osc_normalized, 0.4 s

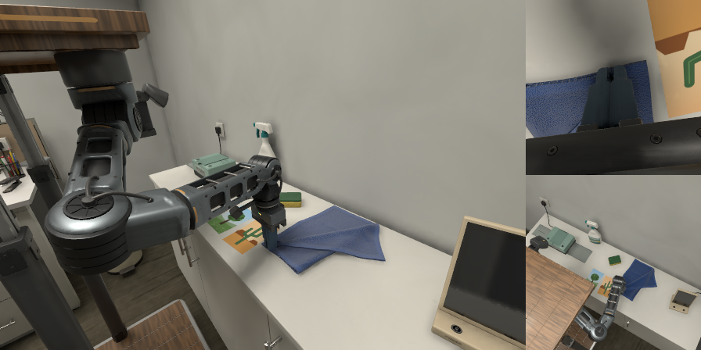R 561 -325 24, 0 -1 -100, 3 100 -1, 4. Camera 244 -777 471, 52 76 -39, 80 -60 -9

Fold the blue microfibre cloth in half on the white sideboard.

[0.000, -0.001, 0.000, 0.000, 0.000, 0.000, 0.39]
